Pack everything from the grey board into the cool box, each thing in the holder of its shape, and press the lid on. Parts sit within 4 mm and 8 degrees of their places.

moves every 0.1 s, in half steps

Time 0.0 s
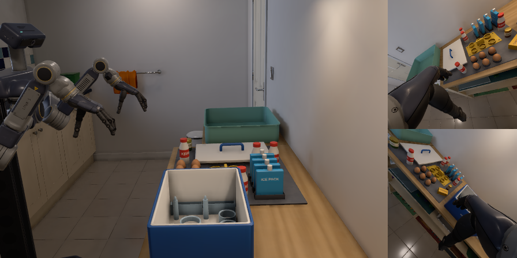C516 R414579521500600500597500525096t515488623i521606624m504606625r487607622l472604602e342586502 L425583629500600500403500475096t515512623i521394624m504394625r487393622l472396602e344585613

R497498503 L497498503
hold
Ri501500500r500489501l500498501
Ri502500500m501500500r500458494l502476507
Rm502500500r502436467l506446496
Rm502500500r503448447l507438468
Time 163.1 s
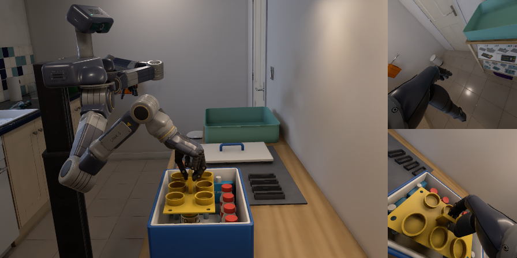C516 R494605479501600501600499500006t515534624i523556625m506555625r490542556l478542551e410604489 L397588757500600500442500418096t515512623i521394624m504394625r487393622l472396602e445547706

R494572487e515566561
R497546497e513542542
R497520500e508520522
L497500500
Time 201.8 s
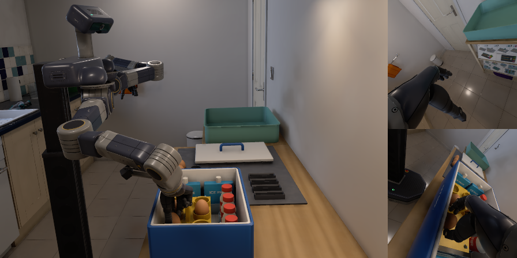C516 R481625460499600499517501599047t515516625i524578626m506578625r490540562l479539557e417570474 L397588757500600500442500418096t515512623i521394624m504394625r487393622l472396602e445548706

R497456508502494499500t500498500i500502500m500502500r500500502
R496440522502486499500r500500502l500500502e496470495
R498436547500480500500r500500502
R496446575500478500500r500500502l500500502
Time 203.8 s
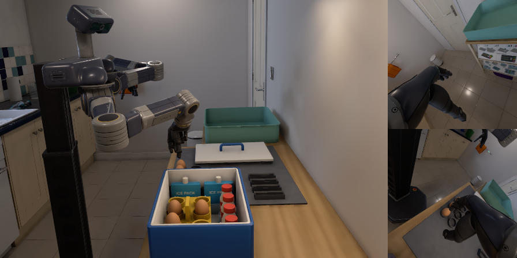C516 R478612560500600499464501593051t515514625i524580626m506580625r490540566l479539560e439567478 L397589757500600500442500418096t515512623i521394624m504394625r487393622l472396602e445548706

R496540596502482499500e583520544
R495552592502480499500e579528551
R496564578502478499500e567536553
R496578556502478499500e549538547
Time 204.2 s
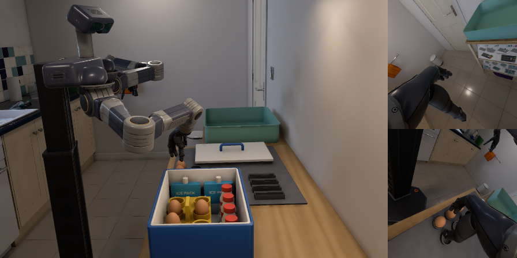C516 R478624578500600500450501586051t515514625i524580626m506580625r490540566l479539560e457572489 L397589757500600500442500418096t515512623i521394624m504394625r487393622l472396602e444548706

R498574534503480500500
R497556515502486499500
R497532503502492499500
R499512498
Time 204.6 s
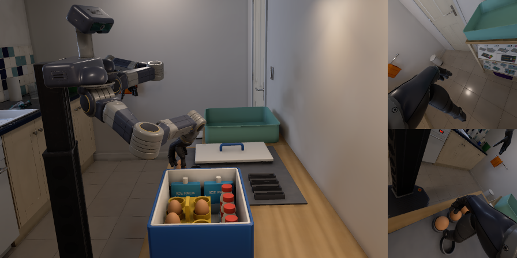C516 R478635582500600501442500581051t515514625i524580626m506580625r490540566l479539560e461579495 L397589757500600500442500418096t515512623i521394624m504394625r487393622l472396602e444548706

R499502496500500500500
hold
R499498498
R499504498
R499516498
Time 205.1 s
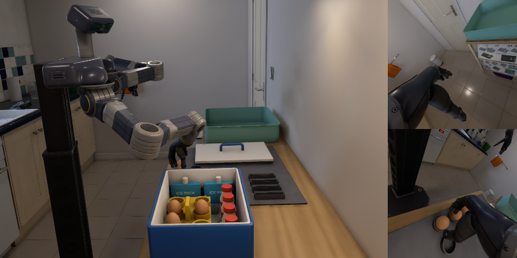C516 R478636582500600500442500581051t515514625i524580626m506580625r490540566l479539560e461579495 L397589757500600500442500418096t515512623i521394624m504394625r487393622l472396602e444548706

R499530498
R499538498
R500538497t500505500i500495500m500495500e500512506
R499532498
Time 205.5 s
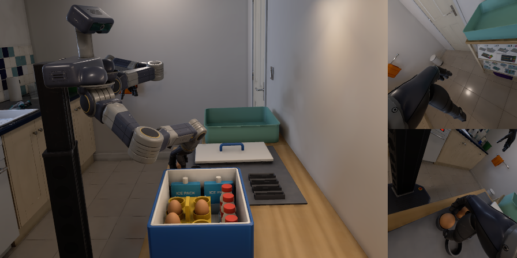C516 R478644582500600500442500581047t515516625i524578626m506577625r490540566l479539560e460583496 L397589757500600500442500418096t515512623i521394624m504394625r487393622l472396602e444548706

R499522498t500505500i500494500m500495500
Rt500505500i500494500m500495500
Rt500505500i500494500m500495500
Rt500505500i500499500m500495500
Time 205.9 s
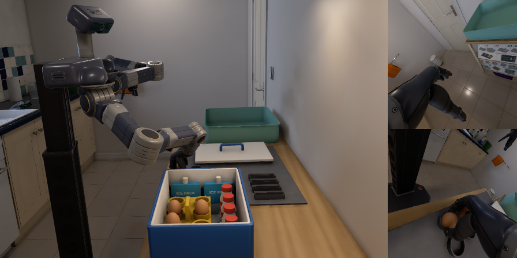C516 R478646582500600500442500581037t515520625i524572626m506572626r490540566l479539560e460584496 L396589757500600500442500418096t515512623i521394624m504394625r487393622l472396602e444548706

Rt500501500i500497500m500499500
Rt500506499i499495499m500498499
Rt501510497i499493498m500496498r500500497l500500497
Rt501510498l501500497
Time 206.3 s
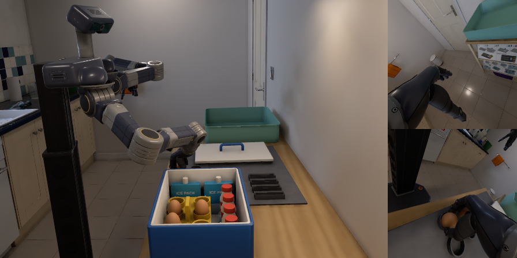C516 R478646582500600500442500581035t515521624i524571626m506571625r490540564l479539558e460584496 L397589757500600500442500418096t515512623i521394624m504394625r487393622l472396602e444548706

Rt501510498i499494499m500496499r500500497
R499494498r500500497l501501497
R499480498
R497460500r500500497
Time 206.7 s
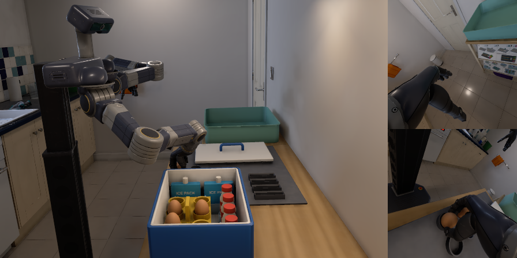C516 R478643582500600500442500581035t515521624i524572626m506571625r490540561l479540555e460583496 L397589757500600500442500418096t515512623i521394624m504394625r487393622l472396602e444548706

R497440500r500500497l500500498
R497422497e510460494
R497410497e513452494
R499406498r500501498l500501498e514454498
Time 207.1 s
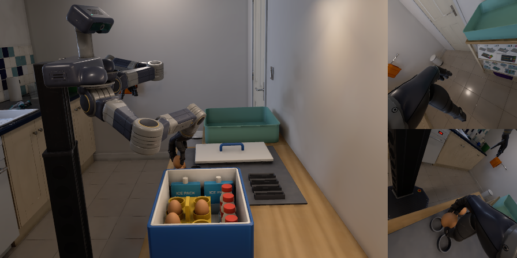C516 R478628582500600500442500582035t515521624i524572626m506571625r490540558l479540553e461576494 L397589757500600500442500418096t515512623i521394624m504394625r487393622l472396602e444548706

R497406500t501511498i499493499m500496499e514456501
R499408498t501512498m500495499e511452498
R499412498t501513497i499492498r499501499l500501499
R497426500
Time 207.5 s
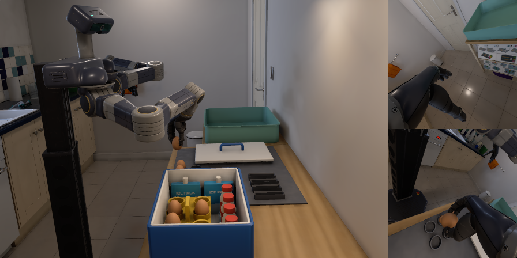C516 R478606582501600500442500581035t515521624i524571626m506570625r490541557l478541551e464566493 L397589757500600500442500418096t515512623i521394624m504394625r487393622l472396602e444548706

R497450500498500501500r499501499
R499474498t501513498m500495498r500502499
R499490498
hold
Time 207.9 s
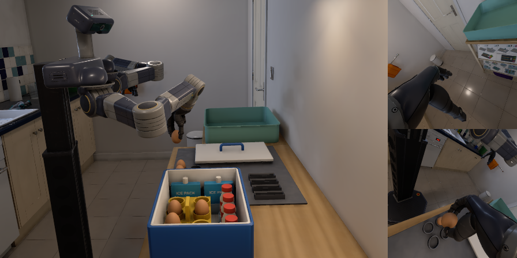C516 R478601582500600500442500582035t515521624i524571626m506570625r490543556l478542551e465563494 L397589757500600500442500418096t515512623i521394624m504394625r487393622l472396602e444548706

hold
B501503500
B503512500
B505526500
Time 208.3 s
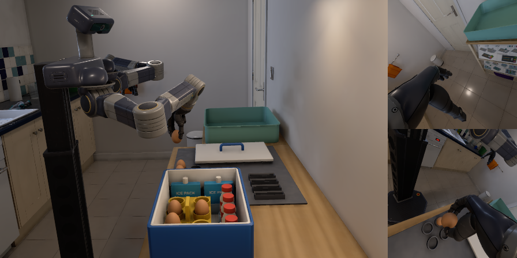C516 R478601583500600500442500582035t515521624i524571626m506570625r490543556l478542551e465563496 L397588758500600500442500418096t515512623i521394624m504394625r487393622l472396602e445548708

B507538500
Rt501512498i500493499m500496499 B510547500
Rt501510498i500494499m500497499 B511553500
R498498501 B511555500
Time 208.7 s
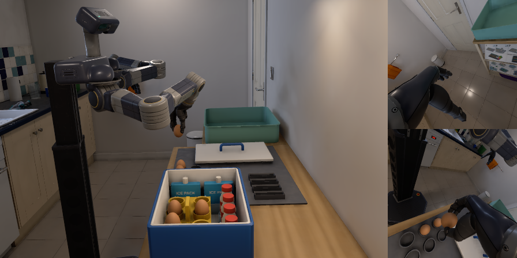C516 R479601607500600500442500582035t515521624i525571626m506570625r490543556l478542551e466563516 L397589783500600499442500418096t515512623i521394624m504394625r487393622l472396602e445548728

Rr500500501 B511552500
B510546500
B507536500
B505525500
